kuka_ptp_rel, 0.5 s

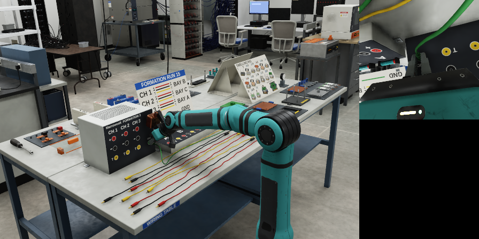R joints 16 -5 111 13 27 -17, 740 -171 79, 74 -10 -67, 14 99 0, 10. Camera -305 1071 795, 54 -77 -35, -83 -56 -5

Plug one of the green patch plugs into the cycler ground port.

PTP_REL {A1 -0.04, A2 -0.02, A3 -0.01, A4 -0.17, A5 0.21, A6 0.21}
GRIP(20.5)
